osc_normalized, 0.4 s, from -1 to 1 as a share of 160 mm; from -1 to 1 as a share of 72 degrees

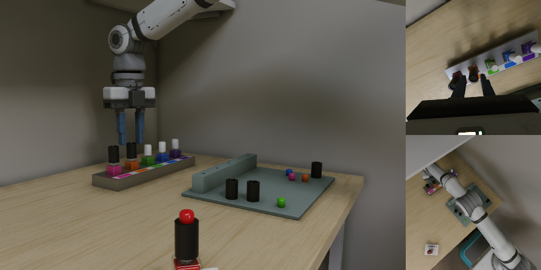R 790 -25 97, -1 1 -100, -36 -93 0, 32. Camera 239 583 225, 50 -85 -14, -86 -51 1

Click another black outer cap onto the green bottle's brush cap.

[-0.388, 0.028, 0.076, 0.000, -0.001, 0.028, 0.41]
